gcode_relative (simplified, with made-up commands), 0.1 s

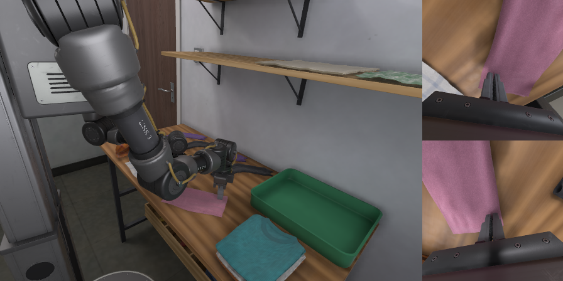R 474 -64 14, 0 0 -100, 67 75 -1, 4. L 343 63 14, 0 0 -100, -66 -75 0, 4. Base. Camera 57 -663 585, 47 78 -41, 87 -49 5

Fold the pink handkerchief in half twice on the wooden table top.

T1 G91 G1 X1.6 Y4.9 Z0.1 A0.0 B0.0 C3.3 S7.0
T2 G91 G1 X-4.1 Y-2.5 Z0.0 A0.1 B0.0 C3.3 S7.0
